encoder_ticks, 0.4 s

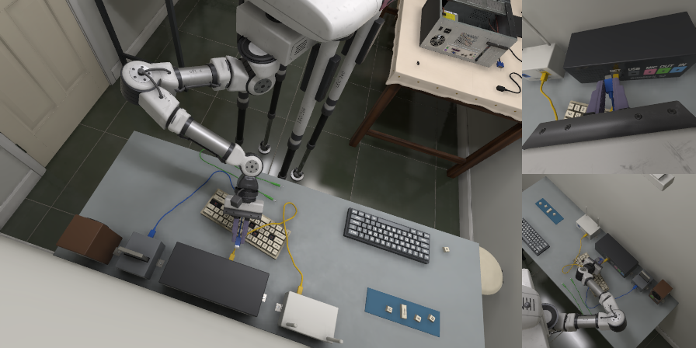R joints 27 105 -103 139 -147 67 100, 634 304 111, 67 45 -59, 55 -83 -2, 15. Torso joints 617. Base. Camera 796 427 945, -39 -23 -89, -66 74 10
2355,3246,879,3626,374,2812,3180,15,617,0,0,2048

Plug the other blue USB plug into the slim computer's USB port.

2371,3175,782,3606,254,2872,3241,0,617,0,0,2048
